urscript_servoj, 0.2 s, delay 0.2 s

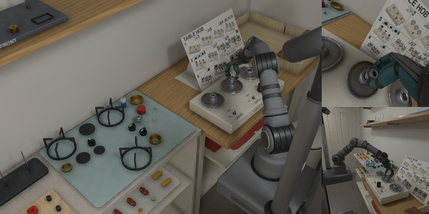R joints 35 43 -19 73 43 55 -54, 473 -330 112, -17 20 -97, 96 -18 -20, 32, tips 13 15 105, 18 60 105, 3 59 105. Torso joints 584. Base. Camera -249 889 1159, 53 -53 -66, -72 -69 -3
servoj([0.6044, 0.7591, -0.3268, 1.2803, 0.7424, 0.9631, -0.9510])
rq_move(154)
set_thumb([0.013, 0.015, 0.105])
set_index([0.018, 0.060, 0.105])
set_middle([0.003, 0.059, 0.105])
set_torso([0.584])
set_base([0.000, 0.000, 0.0000])

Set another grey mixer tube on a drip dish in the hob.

servoj([0.6324, 0.6019, -0.2364, 1.5736, 0.8832, 0.6568, -1.2195])
rq_move(202)
set_thumb([0.013, 0.027, 0.103])
set_index([0.017, 0.053, 0.104])
set_middle([0.004, 0.054, 0.104])
